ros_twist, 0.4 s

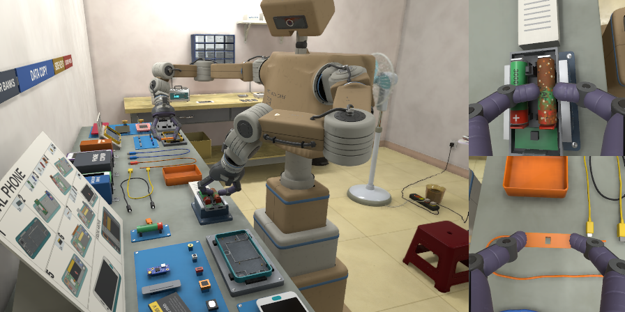R 446 -250 110, 0 67 -74, 100 -1 0, 40, tips 0 -28 145, 0 29 146. L 375 182 48, 15 -57 -80, -98 1 -19, 12, tips 0 14 130, 0 -15 131. Base. Camera 603 1021 460, -31 -90 -32, -95 32 0

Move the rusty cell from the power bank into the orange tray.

right_twist: {linear: {x: 0.000, y: 0.001, z: 0.000}, angular: {x: 0.00, y: 0.00, z: 0.00}}
right_gripper: {position: 0.025}
right_thumb: {thumb_x: 0.000, thumb_y: 0.000, thumb_z: 0.000}
right_index: {index_x: 0.000, index_y: 0.000, index_z: 0.000}
left_twist: {linear: {x: 0.000, y: 0.002, z: 0.027}, angular: {x: 0.00, y: 0.00, z: 0.00}}
left_gripper: {position: 0.000}
left_thumb: {thumb_x: 0.000, thumb_y: 0.000, thumb_z: 0.000}
left_index: {index_x: 0.000, index_y: 0.000, index_z: 0.000}
cmd_vel: {linear: {x: 0.000, y: 0.000}, angular: {z: 0.000}}
